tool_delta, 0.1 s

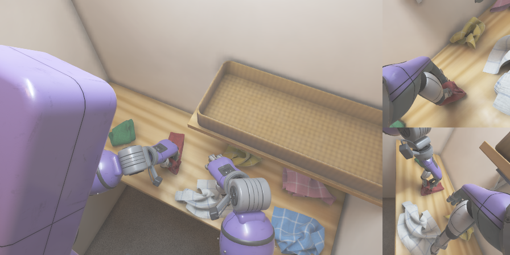R 36 785 258, 0 100 0, -40 0 92, 96, tips 15 -12 123, 21 106 124, 4 107 125, -13 107 122. L -116 899 370, 0 100 -1, -62 -1 -78, 1, tips 17 -43 122, 20 -60 125, 4 -57 124, -12 -53 122. Base. Camera 1748, -4 87 49, 100 5 0

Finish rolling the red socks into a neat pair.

R500500500t500500500i500500500m500500500r500500500 L499491494485500495499t505465478i499527487m501511495r500500500 B500500500
